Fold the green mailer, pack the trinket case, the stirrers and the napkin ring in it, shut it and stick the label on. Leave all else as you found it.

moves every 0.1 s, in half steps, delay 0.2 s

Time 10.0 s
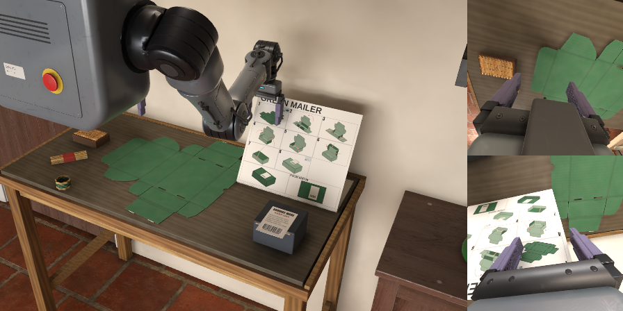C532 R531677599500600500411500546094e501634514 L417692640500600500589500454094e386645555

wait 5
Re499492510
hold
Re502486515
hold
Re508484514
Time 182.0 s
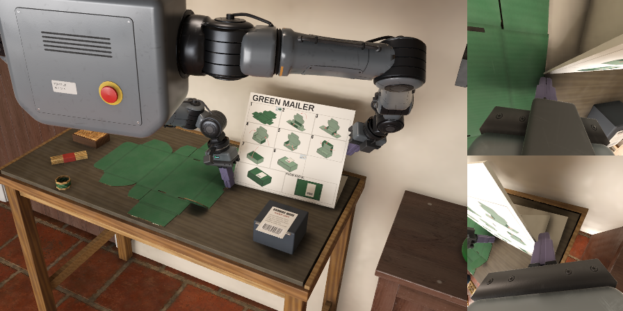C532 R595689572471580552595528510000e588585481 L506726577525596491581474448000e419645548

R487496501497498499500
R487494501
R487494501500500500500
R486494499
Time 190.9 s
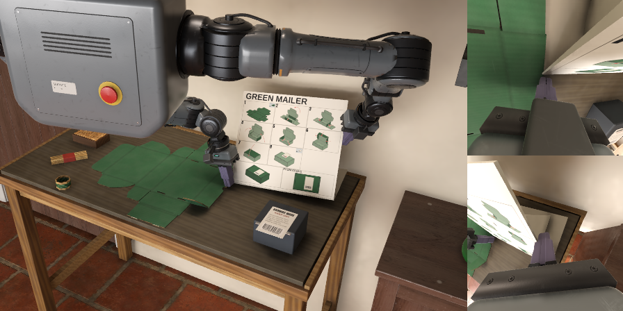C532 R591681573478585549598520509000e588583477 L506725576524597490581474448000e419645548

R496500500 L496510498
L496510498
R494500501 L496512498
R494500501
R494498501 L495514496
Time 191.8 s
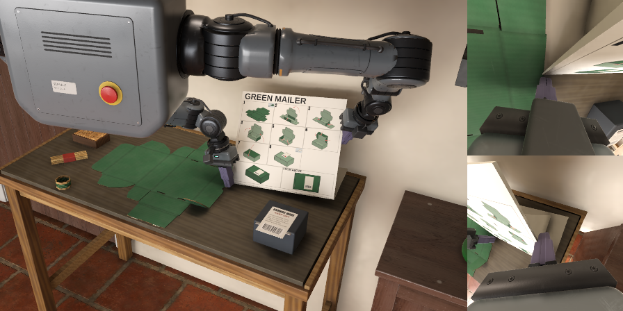C532 R590681574479585549598520508000e588582477 L506726576524596490581474448000e419645548

R492500502 L493518495
hold
hold
R493500500
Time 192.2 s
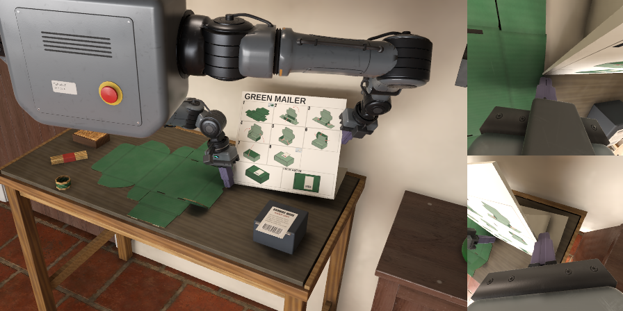C532 R590681574479585549598519508000e588582477 L505726577524596490581474448000e419645548

hold
hold
hold
hold
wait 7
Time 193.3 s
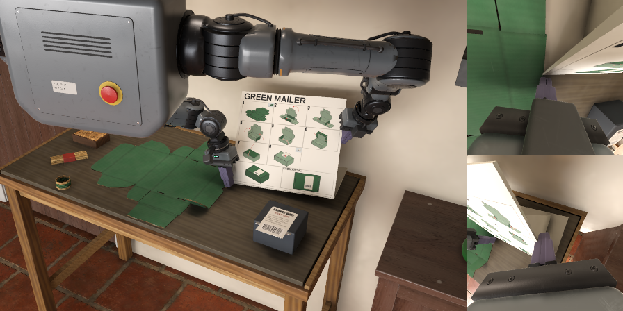C532 R590680574479585549598519508000e588582476 L505726577524596490581474448000e419645548

hold
hold
hold
hold
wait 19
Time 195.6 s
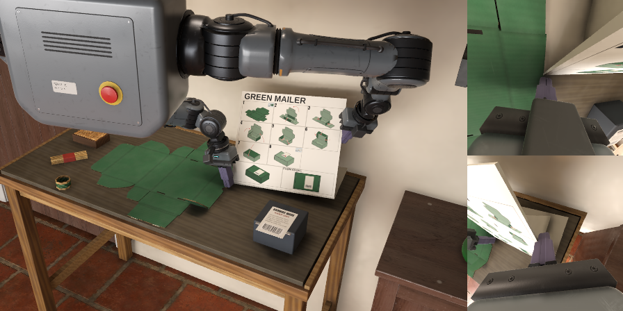C532 R590680574479585549598519508000e588582476 L505726577524597490581474448000e419645548

hold
hold
hold
hold
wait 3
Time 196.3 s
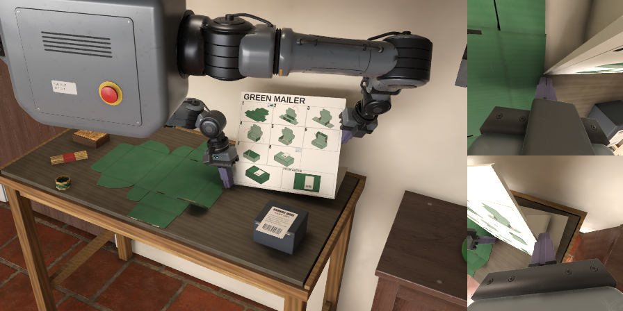C532 R590680574479585549598519508000e588582476 L505726577524597490581474448000e419645548

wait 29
R495506499
R496508498
R496510498500500504500
R498514497501500506500
R500518496501498506500
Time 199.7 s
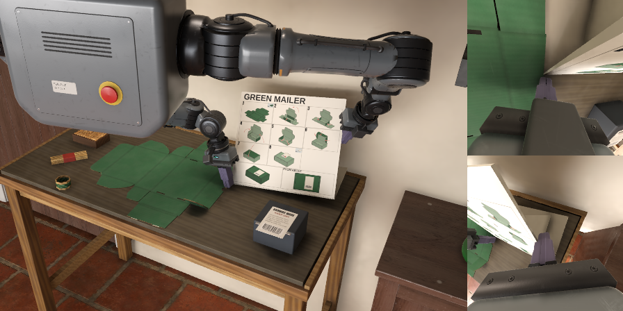C532 R590681574479585549598520508000e588582476 L505726577524597490581474448000e419645548

R500518496501498506500
R500518496
R500516496502500503500
R500516496503500505500
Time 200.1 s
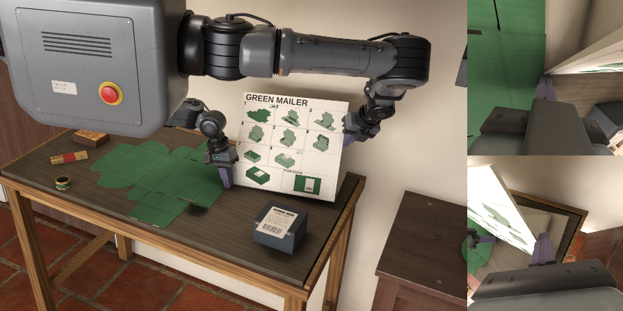C532 R592683573475583550597523509000e588583478 L505726577524597490581474448000e419645548

R500516496501500506500
R501516495500500504500 L494514494
R502516496500500504500 L495514491
R502516496500500504500
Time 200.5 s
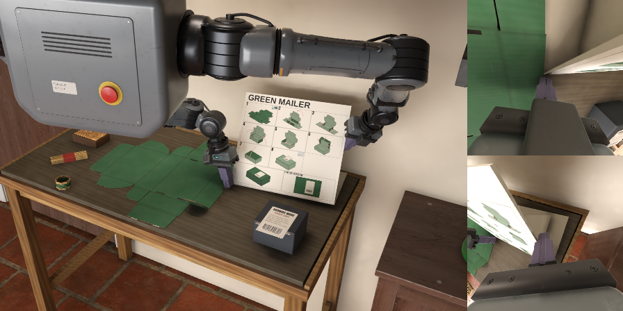C532 R593686573473582551596526509000e588584479 L505726577524597490581474448000e419645548

R502514496502500503500 L492514491
R504512495502500503500 L491512492
R504512495 L488512491
R508508498 L484512493
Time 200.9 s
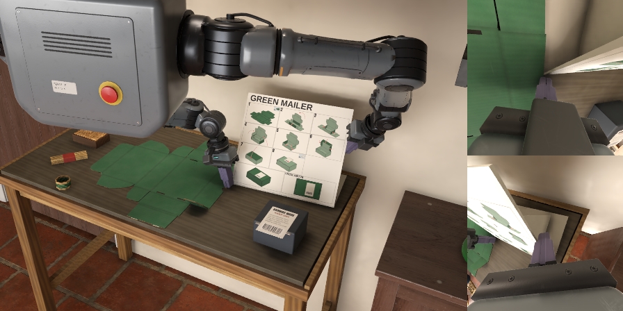C532 R594688573471580552596528509000e588585480 L505726577525597491581474448000e418645547

R510508497499500503500 L481514495
R508508498 L480514498
R506508499 L476512498
R507506500 L475512500
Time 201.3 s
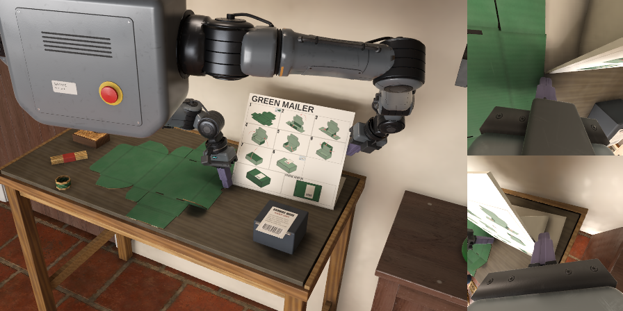C532 R596690572470580552595530510000e587586482 L504726576525596491581474448000e417646547

R507504500 L478510501
R507504500 L478510501
R504504500 L478510501
R502504499 L479510500
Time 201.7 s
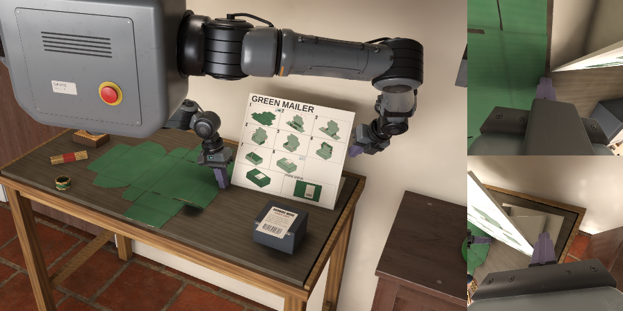C532 R598691572469580552595530510000e587587483 L501726576525596490581473448000e414648547

R502502499 L484510500
hold
hold
hold
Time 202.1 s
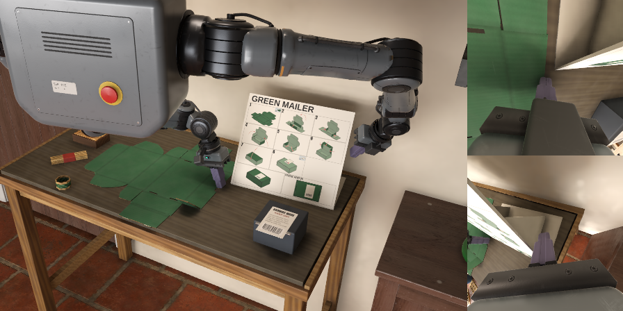C532 R599691573470580552595530510000e587587484 L499726576525596490581473448000e412649546

hold
hold
R496504498
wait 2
R497502499
hold
R496500498 L491508500
R499498487 L491502500
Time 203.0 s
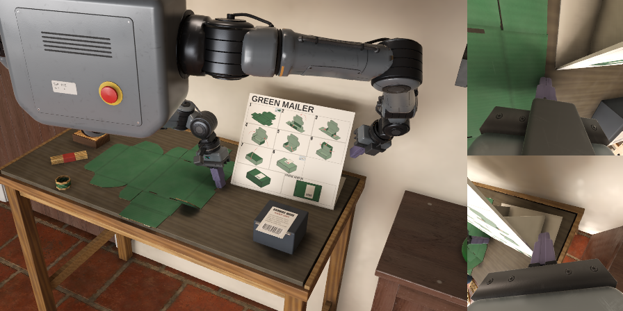C532 R599692572470580552595530510000e587587484 L499726576525596490581473448000e412649546

R499494470 L489490501500498504500
R494488446496502500500 L485468502501494506500
R486482427489506501500 L481446504502492508500
R473478416480514502500 L478442506503490510500
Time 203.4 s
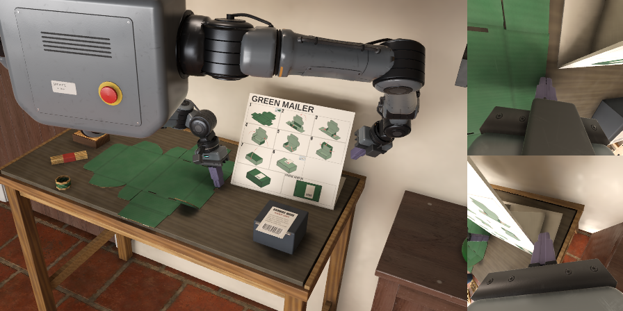C532 R599691568470580552595530509000e587587481 L497725576523597490582475449000e412649546

R458480414470518501500 L478450506505490509500
R445482421468520500500 L482468505503492505500
R436484433469520502500 L492486502
R423490454471518502500 L498496501501500502500
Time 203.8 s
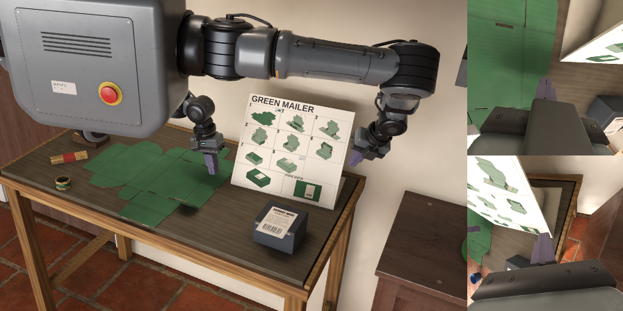C532 R592686549475588541595531493000e586582464 L492713577518598495587481455000e412651542

R411496473473518501500 L501500502501500502500
R402502485474516503500
R398502491477514504500
R398502494478514501500
